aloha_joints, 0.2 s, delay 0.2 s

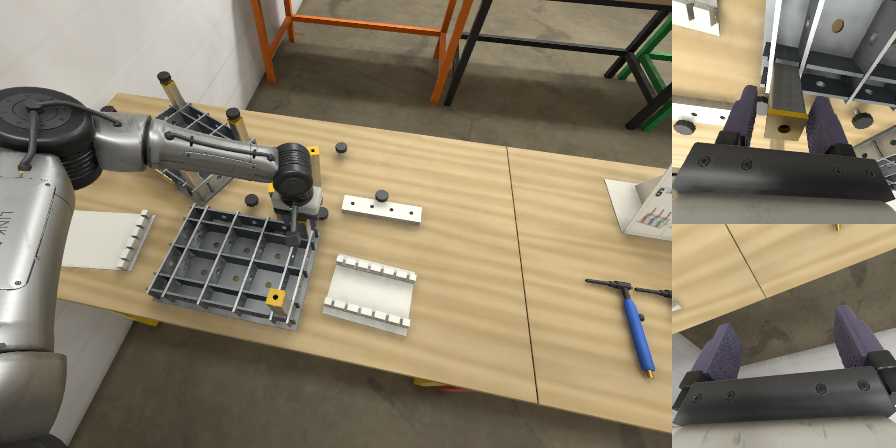R joints -33 127 15 102 119 -63 20, 480 -450 310, 0 0 -100, 0 -100 0, 94. L joints 94 43 -117 103 87 -65 -109, 509 235 126, 0 0 -100, -20 98 0, 52. Torso joints 376. Base. Head 23 60. Camera 221 26 709, 46 19 -87, 39 -92 0
[1.632, 0.757, -2.050, 1.789, 1.516, -1.138, -1.905, 0.55, -0.569, 2.224, 0.255, 1.773, 2.073, -1.107, 0.352, 1.00, 0.376, 0.000, 0.000, 0.000, 0.401, 1.051]

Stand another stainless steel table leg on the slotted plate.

[1.687, 0.745, -2.011, 1.696, 1.610, -1.204, -1.840, 0.55, -0.571, 2.224, 0.255, 1.773, 2.072, -1.104, 0.353, 1.00, 0.378, 0.000, 0.000, 0.000, 0.401, 1.051]
